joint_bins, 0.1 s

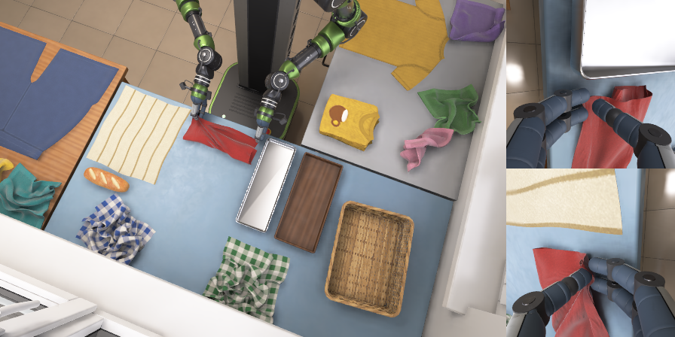R joints -42 -34 122 -66 -44 -106, 380 -112 23, 53 0 -85, -85 0 -53, 0, tips 0 -7 143, 12 7 145, -12 6 145. L joints -29 -38 124 -62 -32 -112, 377 154 23, 53 0 -85, 85 0 53, 3, tips 0 10 145, 12 -10 146, -12 -9 146. Torso joints 585. Base. Camera 784 273 1268, -22 -7 -97, -36 93 1

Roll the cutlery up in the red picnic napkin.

128 128 128 128 128 127 25 128 128 128 128 128 128 128 128 128 128 128 128 128 128 128 31 128 127 128 128 128 128 128 128 128 128 128 128 128
